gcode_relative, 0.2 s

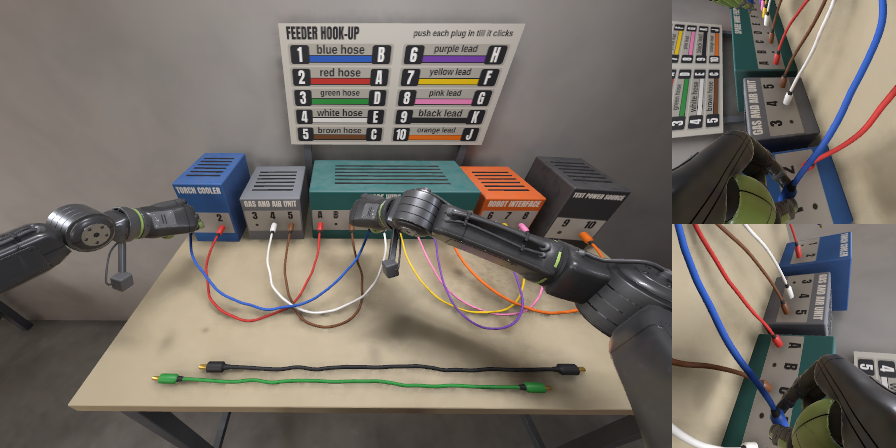R 607 -78 121, 64 -27 -72, 39 92 0, 3, tips 13 34 124, 16 58 126, 6 45 63, -10 43 55, -22 42 50. L 589 371 120, 69 28 -67, -40 91 -4, 1, tips 13 -36 124, 15 -60 125, 7 -45 63, -10 -43 56, -22 -41 51. Base. Camera 109 3 516, 79 1 -62, 1 -100 0

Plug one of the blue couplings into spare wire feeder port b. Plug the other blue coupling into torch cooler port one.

T1 G91 G1 X5.9 Y29.6 Z-0.7 A-0.3 B0.1 C7.9 S0.0
T1 M100 (thumb) 1.0 -1.0 0.5
T1 M100 (index) -0.8 1.4 0.6
T2 G91 G1 X5.7 Y7.3 Z-0.7 A0.3 B2.0 C-8.2 S0.0
T2 M100 (thumb) 0.6 1.1 0.8
T2 M100 (index) 0.4 -1.6 0.2
